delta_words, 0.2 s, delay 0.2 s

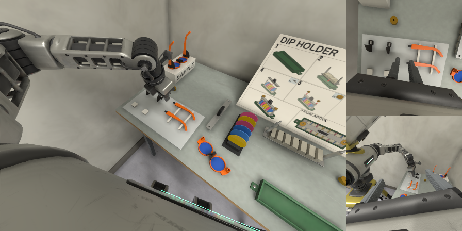R 309 54 120, -92 21 32, 27 -23 93, 110. L -37 363 358, 15 95 26, 72 7 -69, 24. Base. Head 19 54. Camera 461, 0 81 58, 100 0 0

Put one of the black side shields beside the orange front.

R right 0 L left 65 away 71 ccw 5 tipright 3 E500500
